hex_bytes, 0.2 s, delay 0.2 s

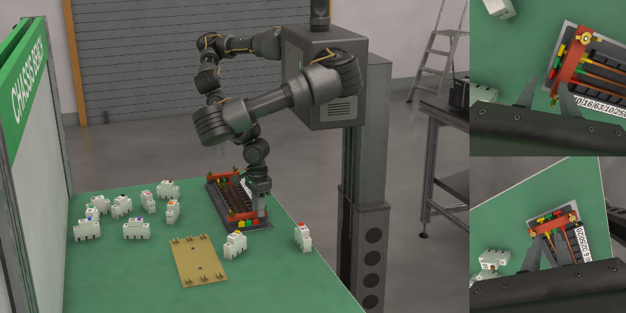R -93 753 2045, 0 100 0, 100 0 7, 24. L 43 823 1665, 0 100 0, -33 0 94, 38. Base. Camera 895, -1 35 94, 100 4 0

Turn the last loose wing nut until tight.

800800800800800800C906DB7C38008068056AFA6F800800800
